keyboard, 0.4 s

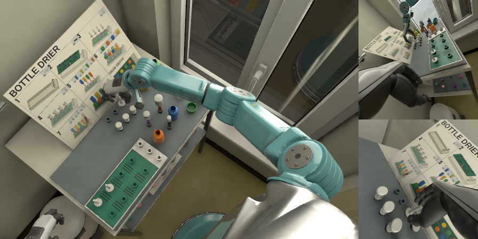R -202 984 453, 0 100 0, -98 0 20, 36, tips 15 21 125, 21 72 126, 4 72 125. L -348 952 20, 0 100 0, -11 0 -99, 30, tips 15 -24 125, 21 -69 126, 4 -69 125. Base. Camera 1035, 1 93 36, 100 -1 0

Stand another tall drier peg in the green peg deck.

R> f24 w1
